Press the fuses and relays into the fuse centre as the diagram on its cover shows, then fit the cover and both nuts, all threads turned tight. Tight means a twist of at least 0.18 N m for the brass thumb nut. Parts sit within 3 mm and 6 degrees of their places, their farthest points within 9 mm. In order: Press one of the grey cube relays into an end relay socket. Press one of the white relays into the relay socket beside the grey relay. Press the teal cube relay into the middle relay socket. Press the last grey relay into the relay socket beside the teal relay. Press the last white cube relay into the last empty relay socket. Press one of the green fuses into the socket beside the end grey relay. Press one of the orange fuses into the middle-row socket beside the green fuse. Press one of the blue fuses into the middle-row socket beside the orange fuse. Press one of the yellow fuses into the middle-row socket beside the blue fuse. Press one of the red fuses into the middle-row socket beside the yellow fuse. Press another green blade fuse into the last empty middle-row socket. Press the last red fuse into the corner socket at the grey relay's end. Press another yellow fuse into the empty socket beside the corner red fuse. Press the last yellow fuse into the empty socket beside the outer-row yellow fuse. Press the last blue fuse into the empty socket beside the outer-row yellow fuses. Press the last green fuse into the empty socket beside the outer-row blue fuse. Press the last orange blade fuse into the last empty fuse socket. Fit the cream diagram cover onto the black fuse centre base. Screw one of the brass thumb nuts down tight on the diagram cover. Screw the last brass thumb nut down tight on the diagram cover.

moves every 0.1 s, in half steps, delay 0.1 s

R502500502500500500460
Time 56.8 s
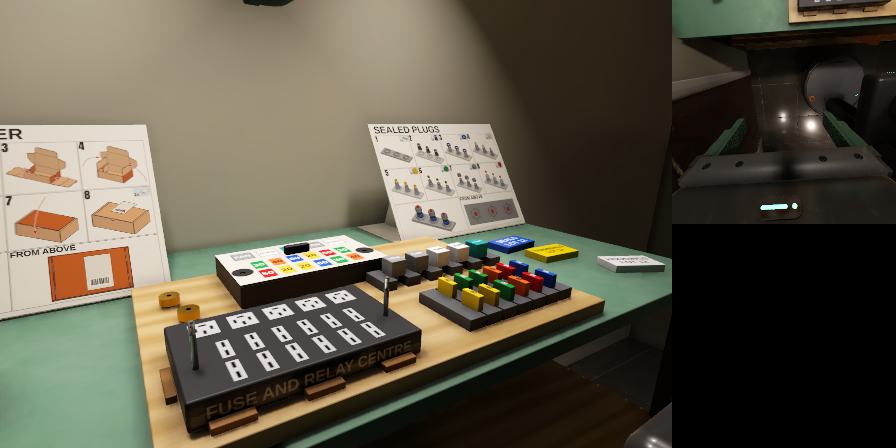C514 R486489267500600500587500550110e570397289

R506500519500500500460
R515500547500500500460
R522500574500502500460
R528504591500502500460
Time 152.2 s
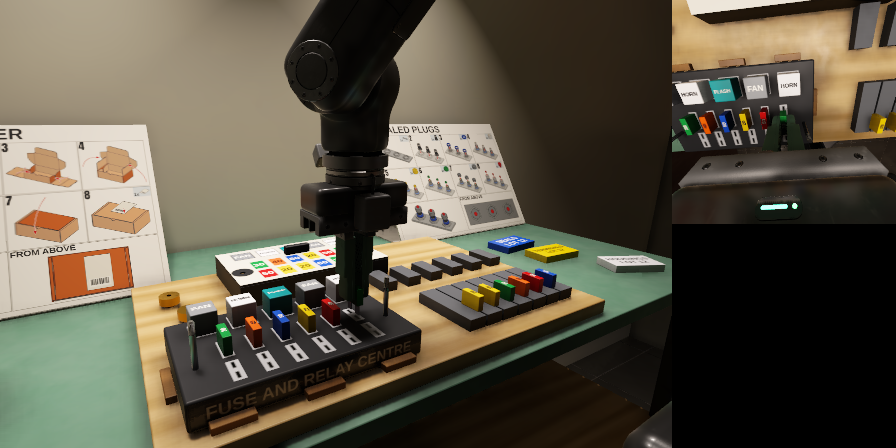C514 R509545358500600500588500548008e545408323

R502528500
R502534500
R502534500
R502520500
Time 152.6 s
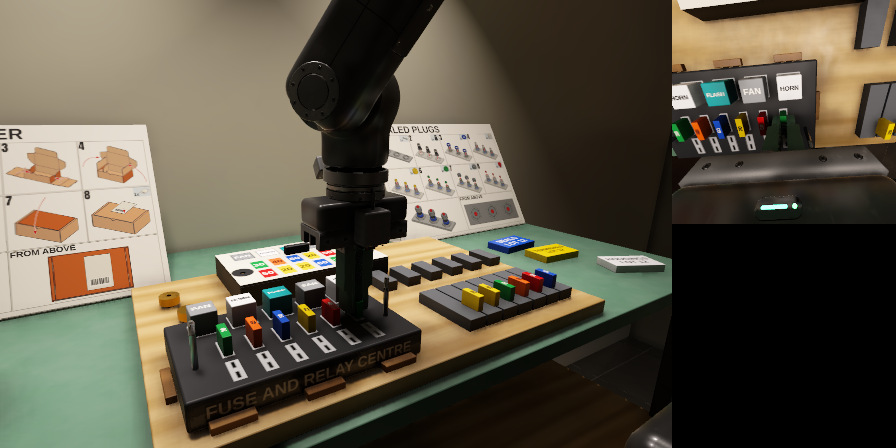C514 R509549358500600500588500548008e541410325

R502502500
R502500500
hold
hold
R502500500498500500512
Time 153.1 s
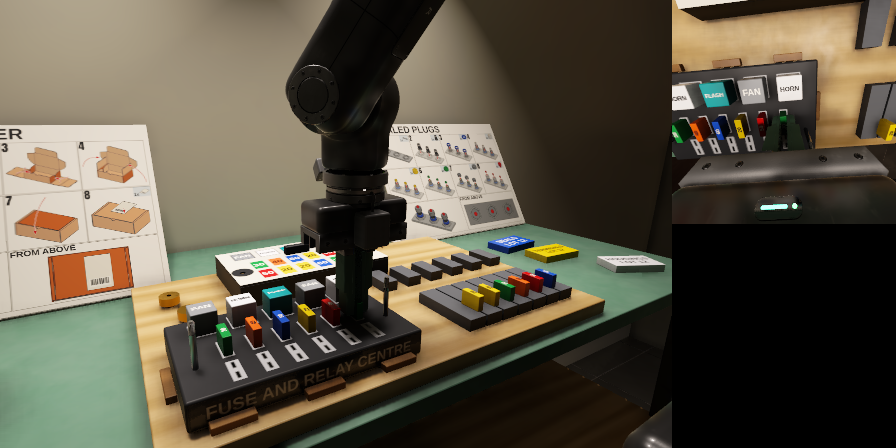C514 R509549358500600500588500547008e541410325

hold
hold
hold
R502486500
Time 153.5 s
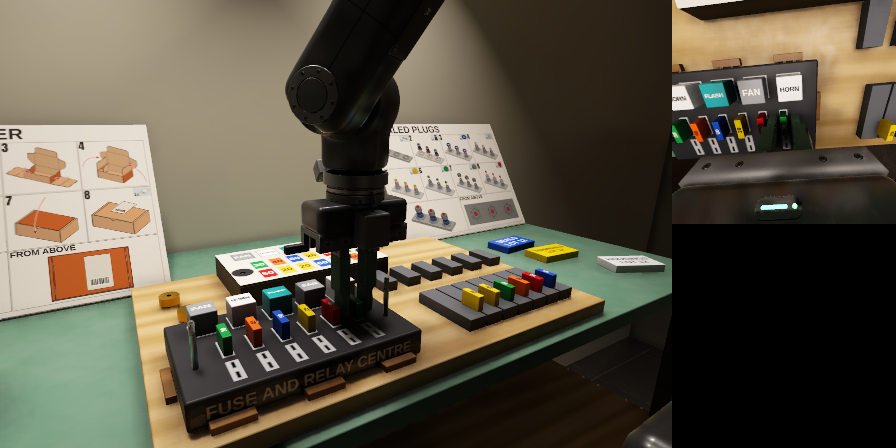C514 R509549358500600500588500547020e541410325

R502462500
R508438501
R523422506
R546434517
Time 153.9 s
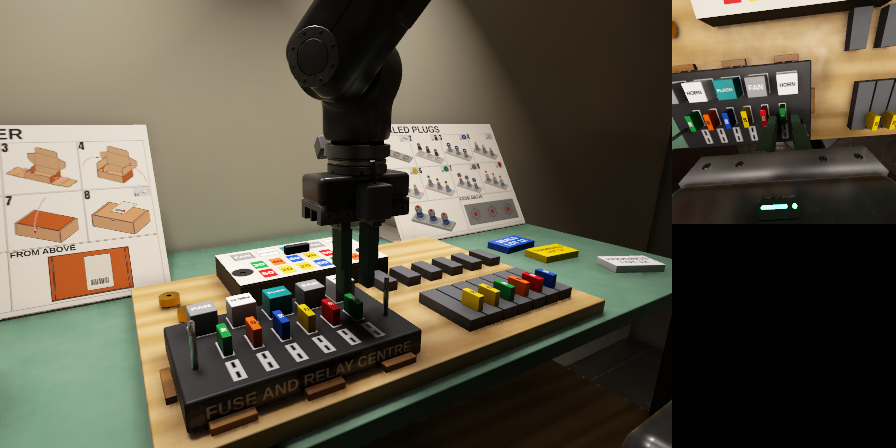C514 R510540358500600500588500548020e547407322

R576464530
R595488540
R601498541
R603500541
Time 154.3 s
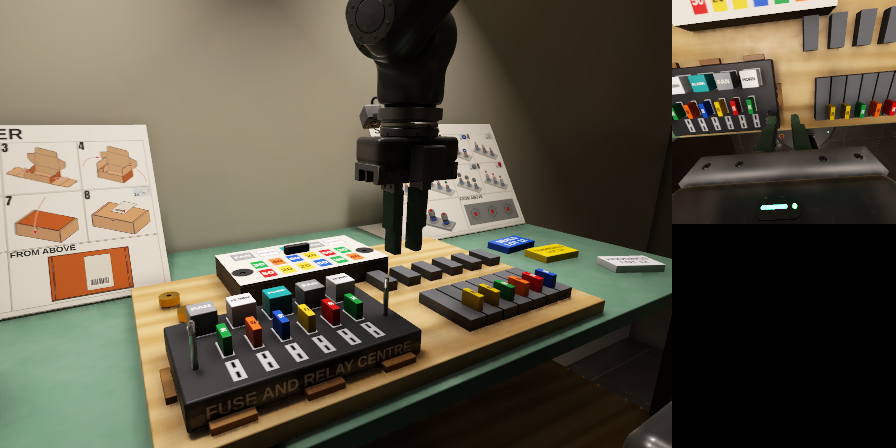C514 R526533365499600499588501547020e561401321

R601500541
R601502541502500498500
R601506541
R601512541
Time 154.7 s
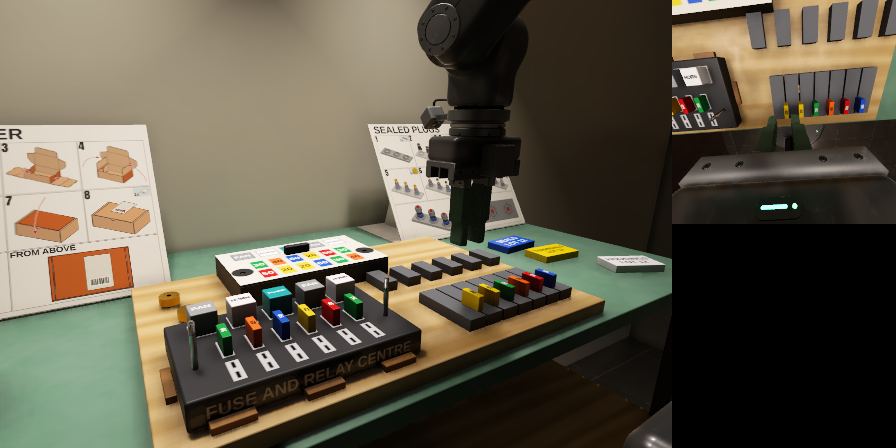C514 R548533373500600500588501547020e570399325

R599518539
R593532538
R582552535
R561564525
